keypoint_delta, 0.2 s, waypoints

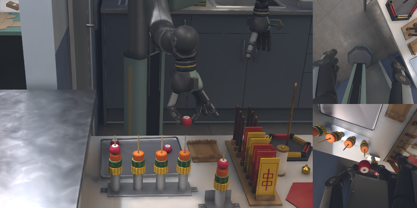R 103 605 1263, 6 99 -12, 89 0 46, 26, tips 0 -23 145, 23 78 145, 0 20 146, -23 89 140. L 415 575 1839, 0 100 0, -57 0 -82, 126, tips 0 76 145, 23 -74 147, 0 -74 147, -23 -74 147. Base. Camera 855, 1 41 91, 100 -2 0

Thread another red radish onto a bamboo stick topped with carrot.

R500511500513499507488499494t500508498i500500500m500488495r500500500 L500500500501499499501500499 B500500500
